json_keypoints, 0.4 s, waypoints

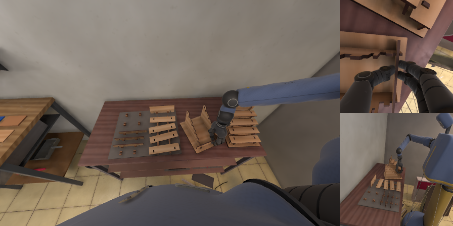R 468 -339 51, -9 -2 -100, -93 -35 9, 0, tips 0 -12 175, 15 11 178, -15 10 178. Camera 131 -12 803, 63 -3 -78, -5 -100 0
{"arm": {"points": [479.1, -336.1, 170.7, 477.5, -335.4, 50.3, 458.9, -342.4, 52.2], "thumb": [0.0, -11.7, 175.2], "index": [15.2, 11.1, 177.7], "middle": [-15.2, 10.2, 177.5]}}

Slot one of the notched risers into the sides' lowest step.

{"arm": {"points": [478.5, -335.9, 162.4, 477.5, -335.4, 42.0, 458.8, -342.4, 43.8], "thumb": [0.0, 9.4, 163.7], "index": [15.2, -6.9, 169.6], "middle": [-15.2, -9.4, 168.8]}}
